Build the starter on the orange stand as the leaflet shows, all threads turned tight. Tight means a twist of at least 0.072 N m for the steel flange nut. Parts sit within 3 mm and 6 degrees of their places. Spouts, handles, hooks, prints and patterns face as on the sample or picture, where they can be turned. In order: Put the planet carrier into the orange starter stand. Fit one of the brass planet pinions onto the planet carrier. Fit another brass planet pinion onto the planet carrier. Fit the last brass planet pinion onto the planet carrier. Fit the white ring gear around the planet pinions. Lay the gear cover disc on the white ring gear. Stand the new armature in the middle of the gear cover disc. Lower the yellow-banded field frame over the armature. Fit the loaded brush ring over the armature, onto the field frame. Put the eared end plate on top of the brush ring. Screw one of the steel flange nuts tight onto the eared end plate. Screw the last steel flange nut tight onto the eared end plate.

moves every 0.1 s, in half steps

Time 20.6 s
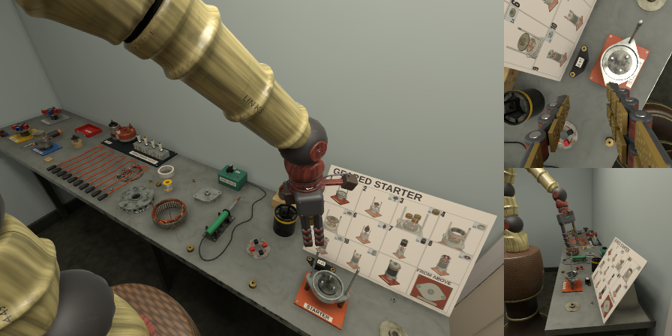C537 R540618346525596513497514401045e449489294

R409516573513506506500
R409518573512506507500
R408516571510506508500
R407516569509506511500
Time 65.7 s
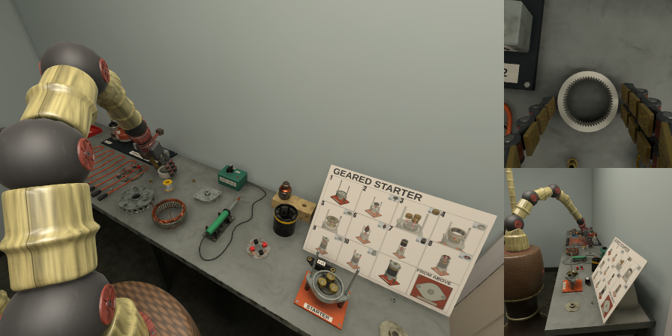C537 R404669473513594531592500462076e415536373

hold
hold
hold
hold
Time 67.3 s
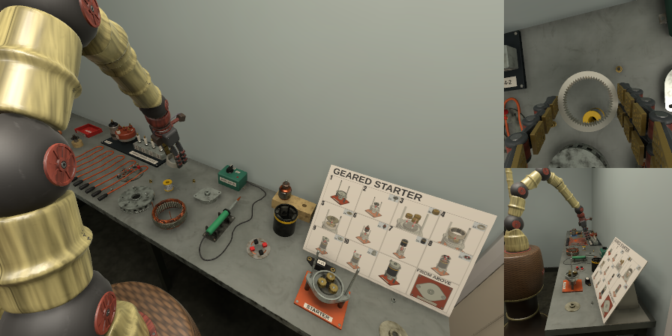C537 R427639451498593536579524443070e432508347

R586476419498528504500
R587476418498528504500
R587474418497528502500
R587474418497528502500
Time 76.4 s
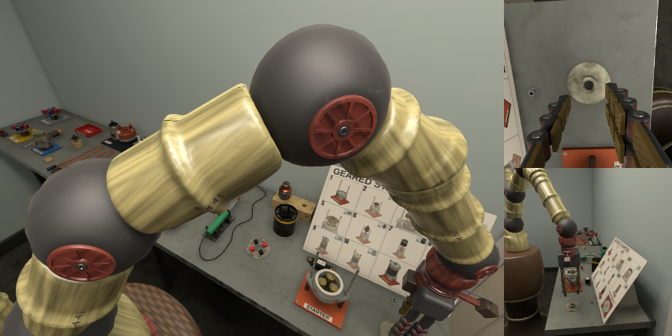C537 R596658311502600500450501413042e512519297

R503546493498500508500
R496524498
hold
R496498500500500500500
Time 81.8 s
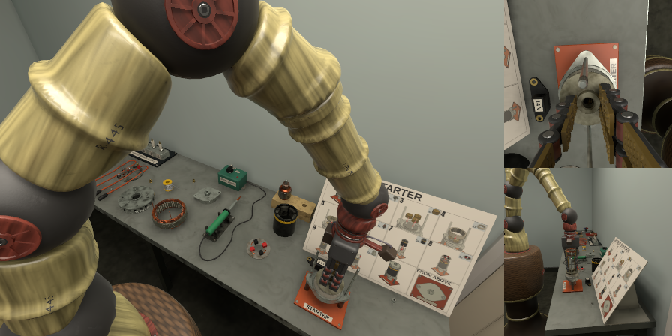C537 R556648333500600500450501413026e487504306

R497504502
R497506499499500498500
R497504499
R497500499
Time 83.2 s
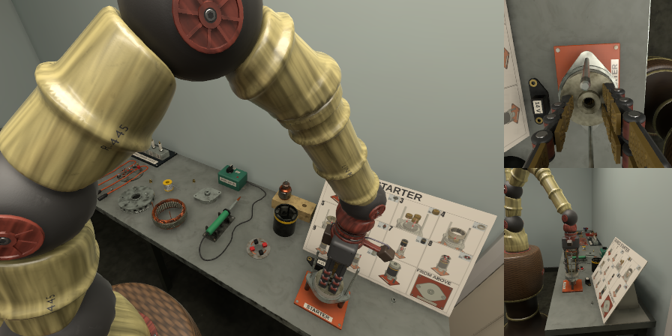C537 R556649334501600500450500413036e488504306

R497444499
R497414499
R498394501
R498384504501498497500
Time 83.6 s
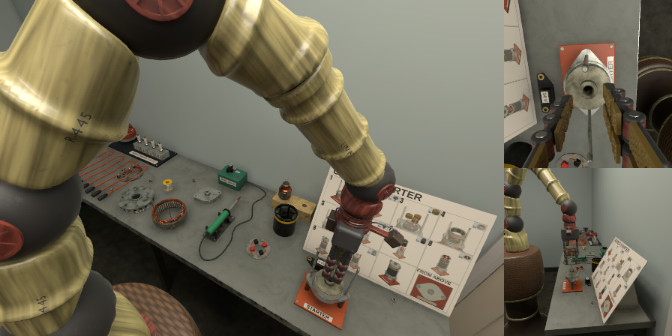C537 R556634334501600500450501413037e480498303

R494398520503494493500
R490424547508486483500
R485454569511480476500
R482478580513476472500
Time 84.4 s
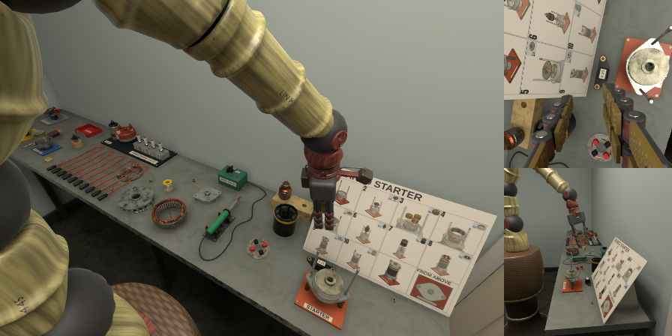C537 R550618360525595516477522405037e461492301

R472500613503466491500
R471500614501466494500
R472498615501466497500
R471498614500466496500
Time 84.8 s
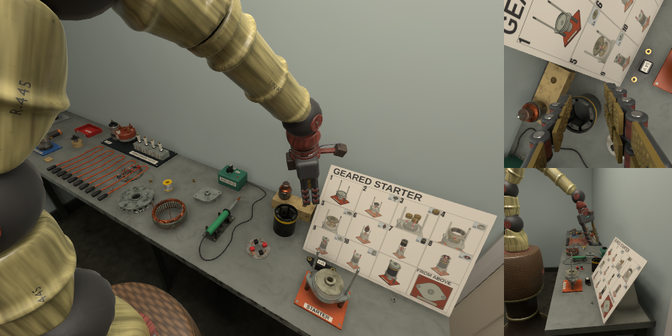C537 R545618383526594523501523403040e463494309

R474498614497466495500
R472500613492466495500
R474500614487468494500
R472504613482470490500
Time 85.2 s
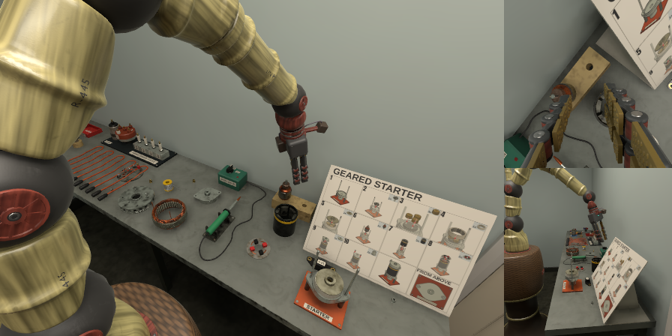C537 R539618406524595522524517404040e466498321

R475520602481472486503
R479544582483478485500
R486558552488486489500
R493554523493492493500
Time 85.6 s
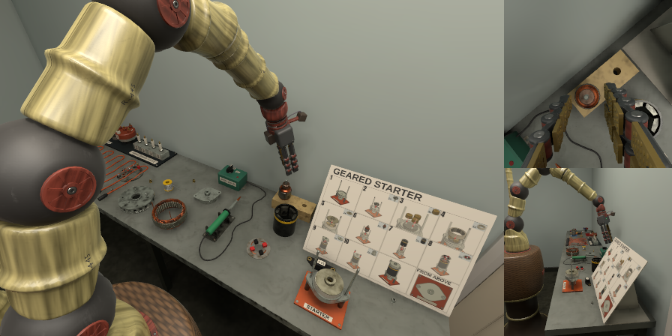C537 R535624423529595514538502408040e468506337

R499534503
hold
R501500494
hold
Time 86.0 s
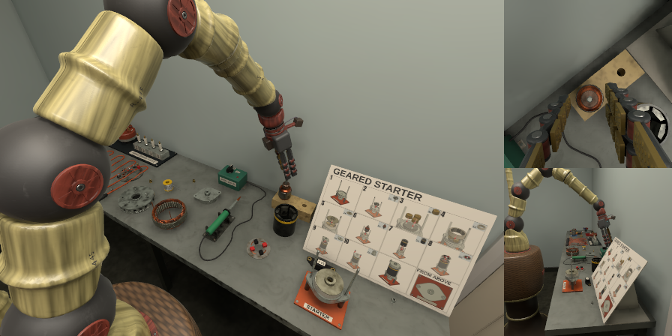C537 R535630425531594513540500409043e468508339

hold
hold
hold
hold
hold
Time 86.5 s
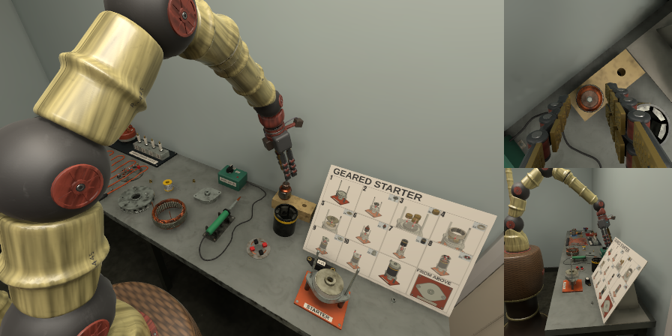C537 R535631425531594514540500409043e468508339

hold
R502496496
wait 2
R500498496
hold
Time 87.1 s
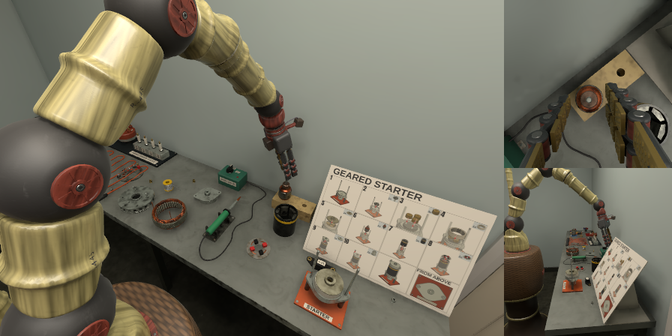C537 R535631425531594513540500408043e469508339

hold
R501512497
R500528496
R500540496
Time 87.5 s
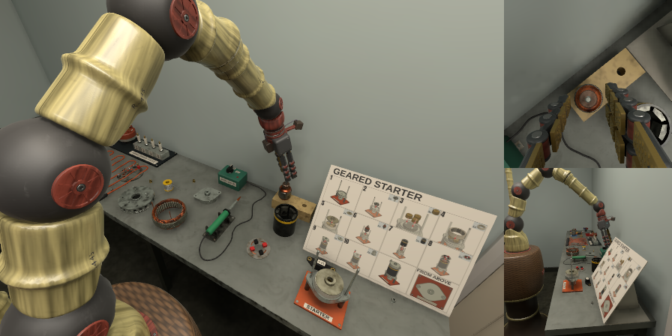C537 R535633424531594513540500409043e469509340

R501540497
R501538497502500499500
R500538496
R500534496
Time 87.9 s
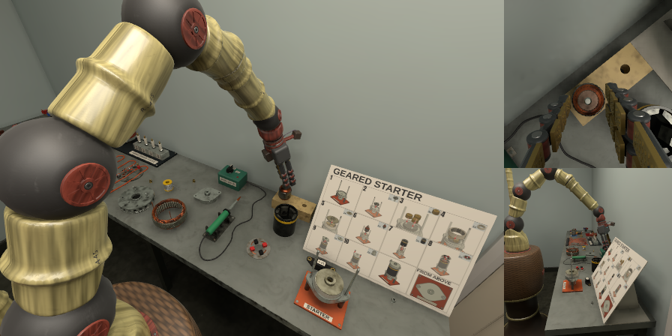C537 R535642424531594514540500408043e471512343

R501528497
R501516497
hold
hold
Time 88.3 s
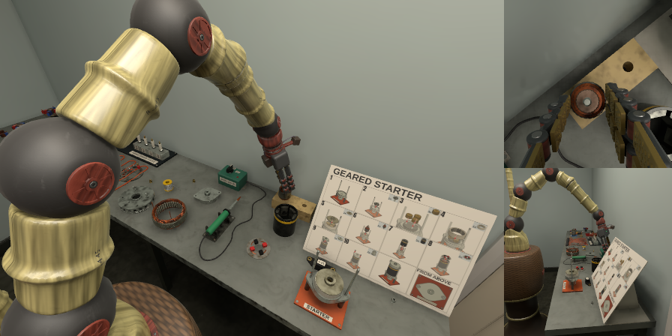C537 R535647424531594514540500408043e472514345

R501496497500500500473
hold
hold
hold
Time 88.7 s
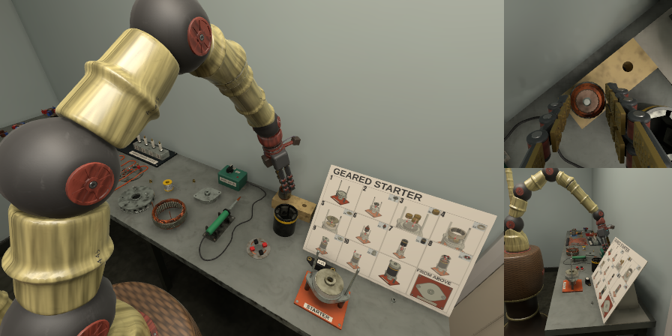C537 R535647424531594514540500408042e472514345

hold
hold
hold
hold
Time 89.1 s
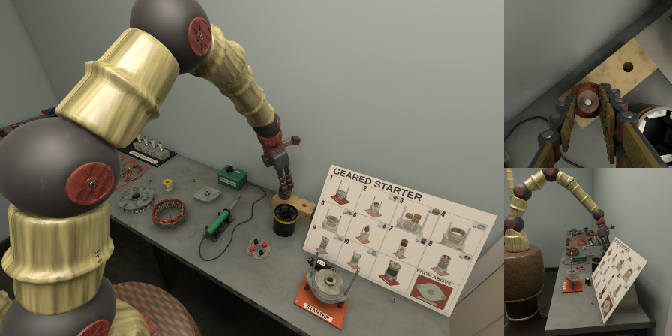C537 R535647424531594514540500408027e472514345

hold
hold
hold
hold
R501480497
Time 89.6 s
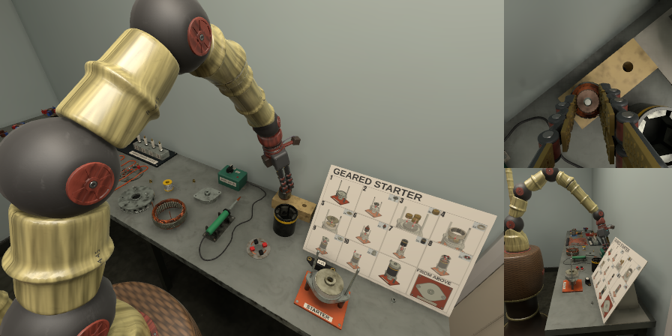C537 R535647424531594514540500408027e472514345

R501462497
R501438497
R502422492503502501500
R505410475508504505500
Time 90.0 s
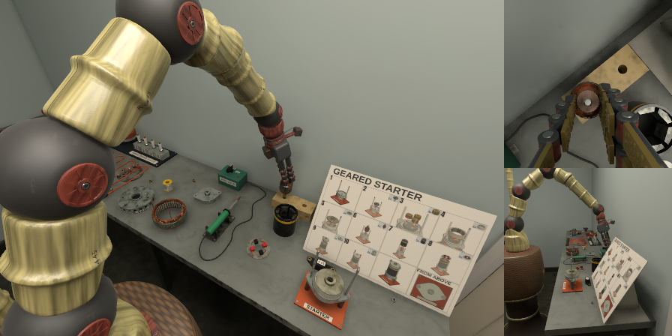C537 R535636423530594514539501408027e470510341

R509404451513508509500
R515418424518512510500
R521438403519516511500
R522460391516518511500
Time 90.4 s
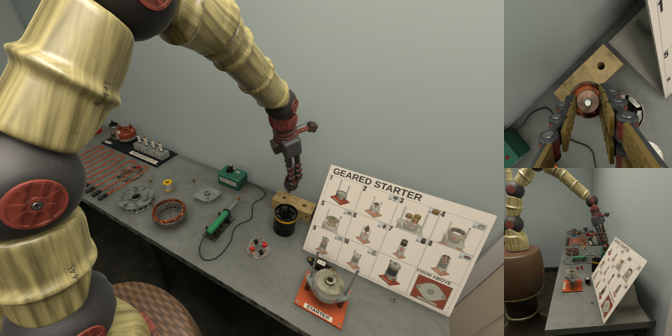C537 R538623408524594523531515406027e467500325

R524464389513520509500
R523466388508522505500
R524464389503522501500
R521466389498522501500
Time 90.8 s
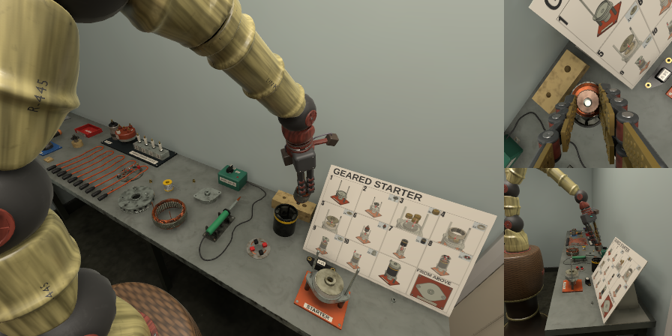C537 R543617386525594525517521404027e463494310

R521466389498522501500
R521466389498522501500
R521464389497522502500
R521466389490524499500
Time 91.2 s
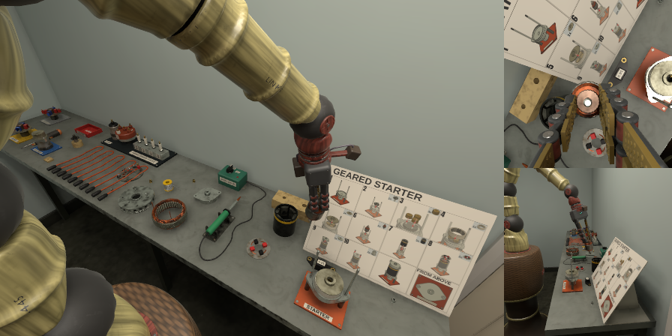C537 R548611364526595519502520402027e457491300

R522466391483526496500
R522466393480526494500
R520472397477524493500
R517500404478522492500
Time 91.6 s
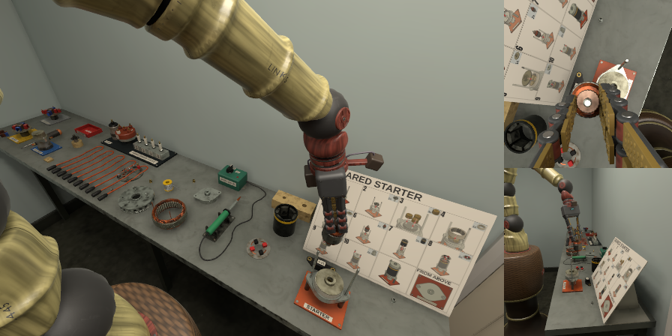C537 R552607342531595501485506401027e453489295

R515532419481520493500
R508562450
R503572482494504499500
R496564498
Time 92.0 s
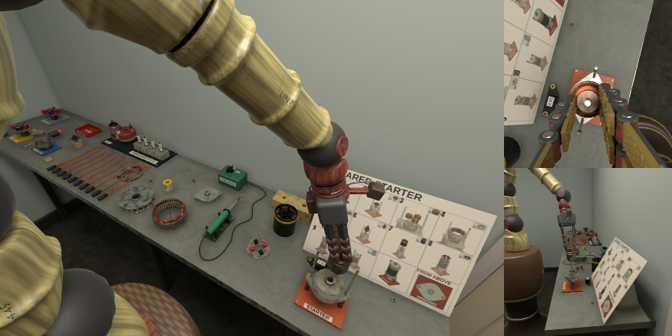C537 R554620334533594492478500402027e458491297

R496542500
R496516500
hold
hold
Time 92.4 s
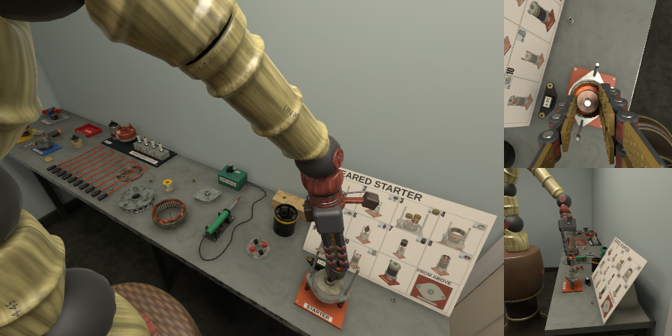C537 R554625334533594492478500402027e461493299

hold
hold
hold
R494494502
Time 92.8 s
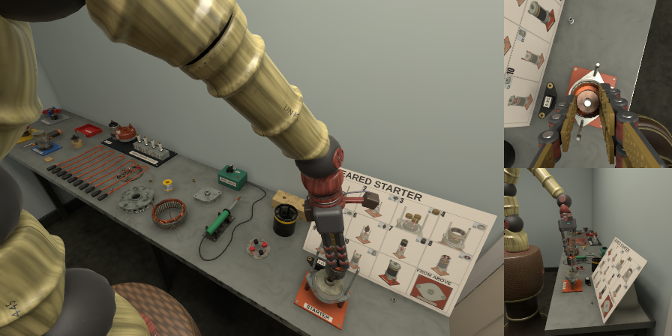C537 R554625334533594492478500402027e461493299

hold
R496492500
hold
hold
hold
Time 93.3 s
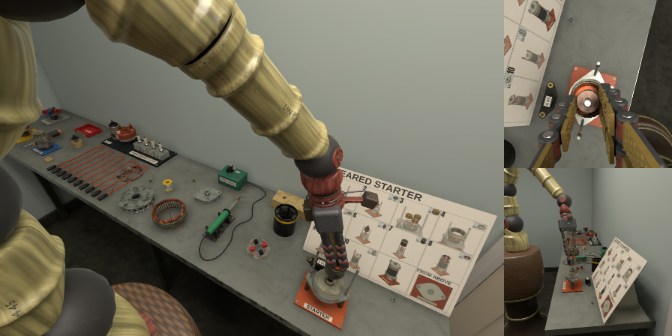C537 R554625334533594492478500402027e461493299

R499494498
R499496498501500497500
R499500498
R496502498
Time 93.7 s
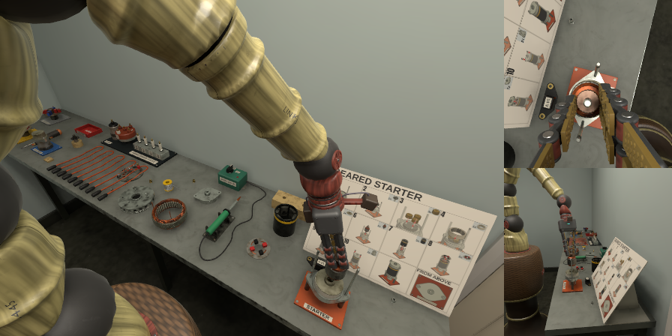C537 R554626334534594492478500402027e461493300

R497502499
R497504499
R497508499
R497512499
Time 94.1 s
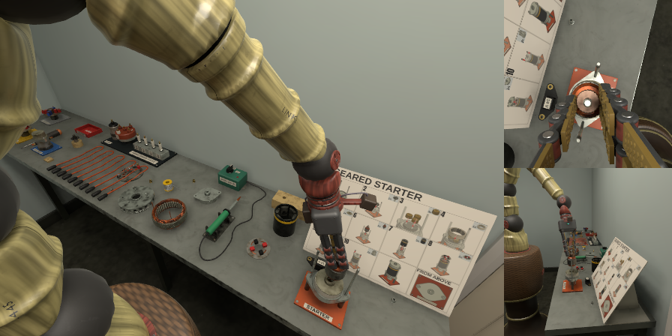C537 R554626334534594492478500402027e462493300

R499494498500500500500
hold
hold
hold
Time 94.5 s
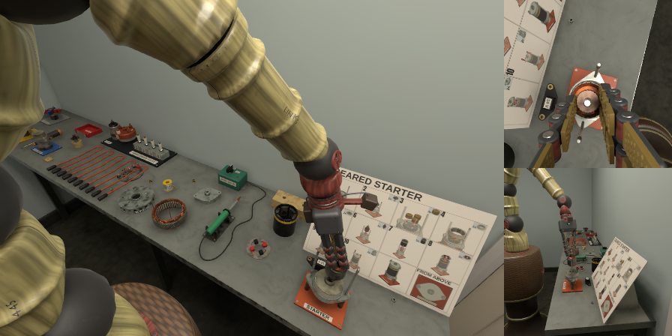C537 R554626334534594492478500402027e462493300

R496494498
hold
hold
R496490498498500501500
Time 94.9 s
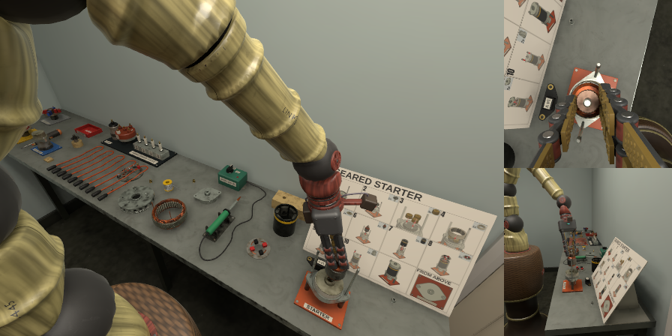C537 R554626334534594492478500402027e461493300

hold
R497492499
R497498499
R496502500
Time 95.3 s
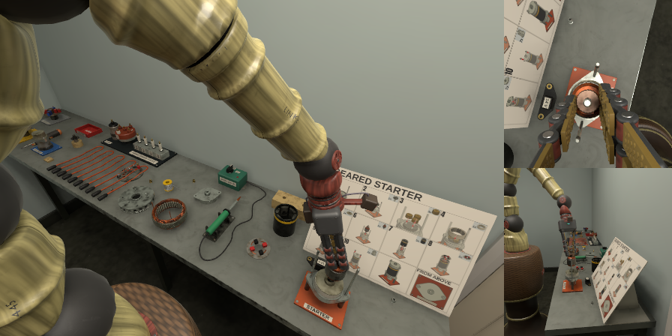C537 R554626334534594492478499402027e462493300

R496506500
R497510499
R497514499
R499494498500500500500
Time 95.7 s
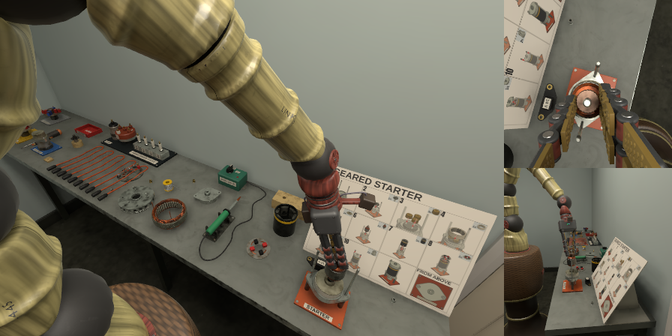C537 R554626334535593491478499402027e462493300

hold
hold
hold
hold
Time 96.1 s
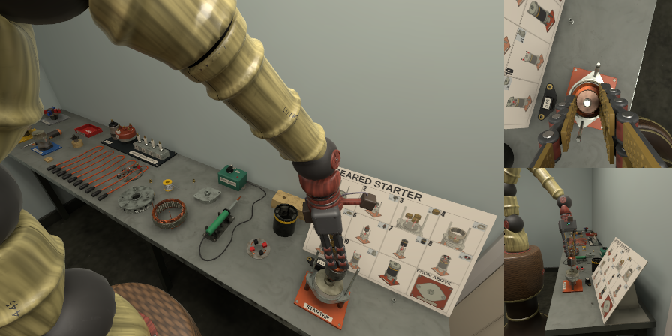C537 R554626334534594492478499402027e461493300

hold
R497492499501500502500
R496490498
hold
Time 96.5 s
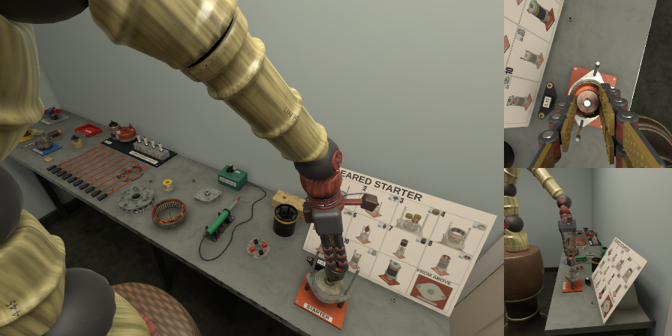C537 R554626334533594492478500402027e462493300

R497494499500500500500
R497500499
R497502499
R497504499
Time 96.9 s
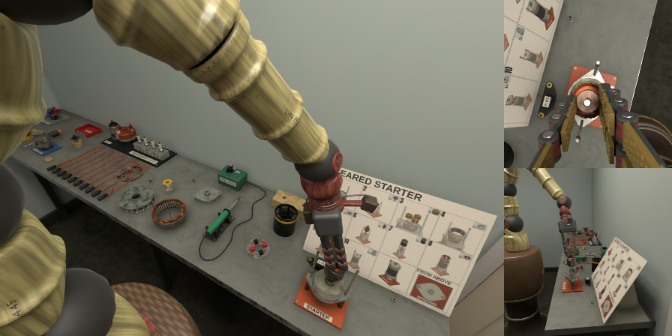C537 R554627334533594492478500402027e462493300

R497504499
R497504499
R496504498
R496504498
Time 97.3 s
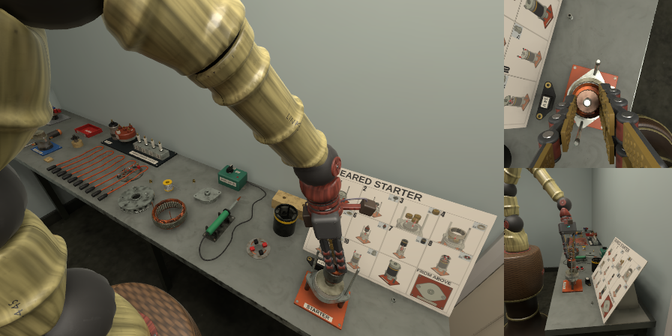C537 R554629334533594492478500402027e463494301

R497504499
R497506499
R497510499
R496514498
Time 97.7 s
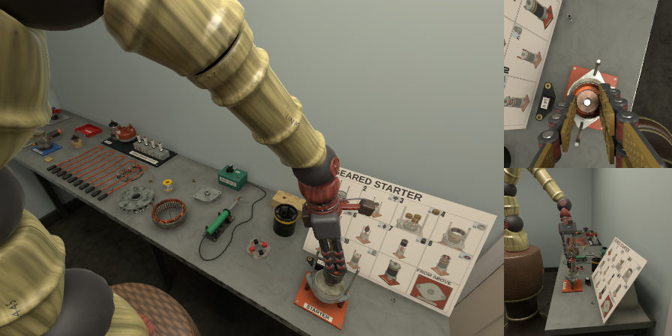C537 R554630334534594492478499402027e464494301

R497494499500500500500
hold
hold
hold
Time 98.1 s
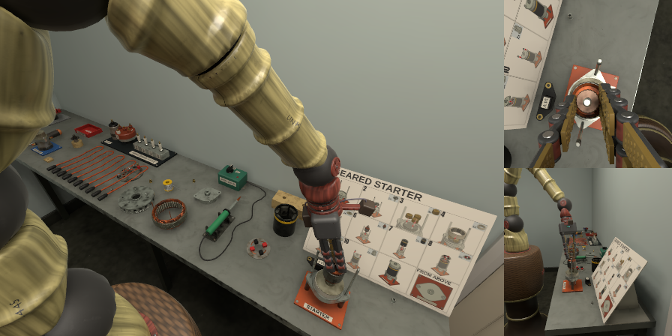C537 R554630334533594492478500402027e464494301

hold
hold
R496490498500500500500
R496488498502500499500
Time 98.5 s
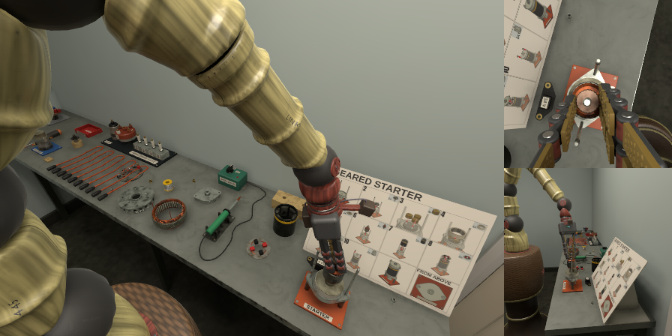C537 R554630334533594492478500402027e464494301

R497488499503500498500
R496494500
R496500500
R497504499500500500500
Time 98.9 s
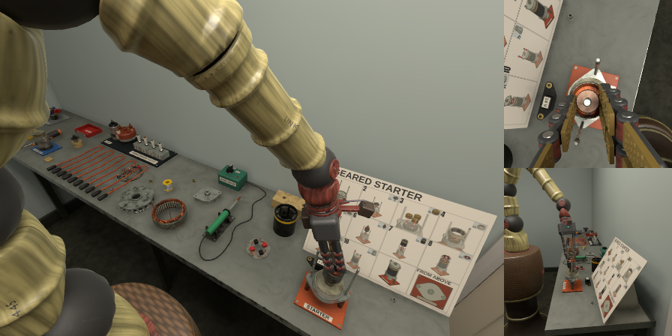C537 R554630334534594494478501402027e463494300

R497502499
R497502499
R497502499
R497504499
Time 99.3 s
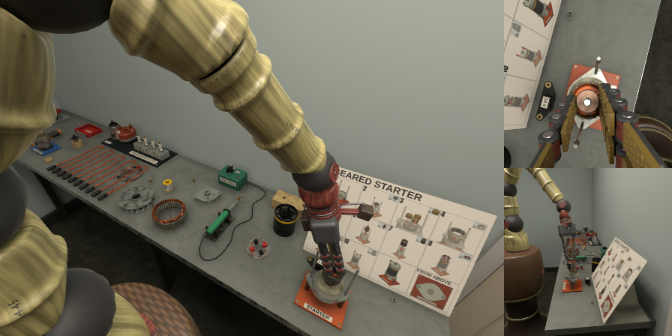C537 R554632334533594494478501402027e464495301

R497500499
hold
hold
R497496499
R497498499501500502510
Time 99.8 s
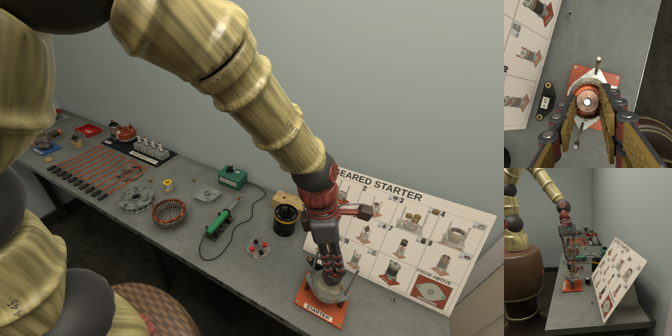C537 R554632334534594494478501402027e465495301

hold
hold
hold
hold
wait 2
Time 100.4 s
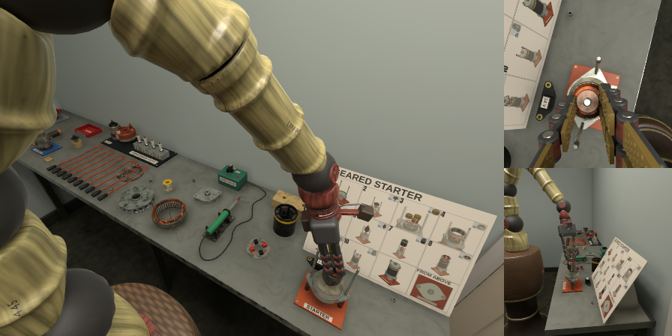C537 R554632334533594494478501402027e465495301

hold
hold
hold
R498492497
